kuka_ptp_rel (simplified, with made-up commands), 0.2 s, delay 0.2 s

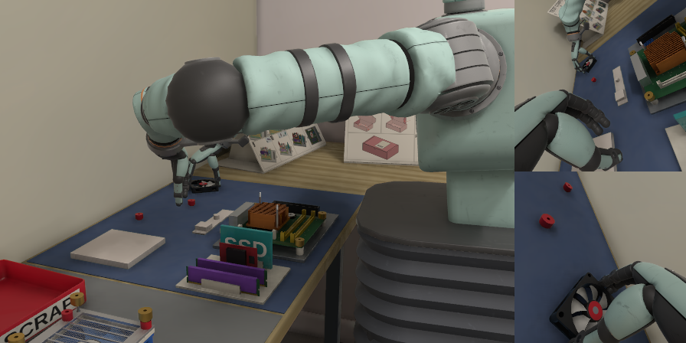R joints 62 54 -70 55 118 -41 -23, 631 -330 13, 0 0 -100, 84 54 1, 67, tips 13 -1 106, 20 81 107, 5 76 105. L joints 76 58 -74 101 107 -52 -2, 497 99 130, 0 0 -100, -35 94 0, 28, tips 13 -19 105, 20 -60 106, 6 -59 105. Torso joints 257. Base. Camera 82 979 449, 28 -92 -27, -96 -29 0

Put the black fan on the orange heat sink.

R: PTP_REL {A1 1.74, A2 3.70, A3 -2.56, A4 6.85, A5 -3.63, A6 1.39, A7 7.51}
R: GRIP(51.8)
L: PTP_REL {A1 0.00, A2 0.05, A3 0.00, A4 0.08, A5 -0.04, A6 0.02, A7 0.04}
L: GRIP(28.0)
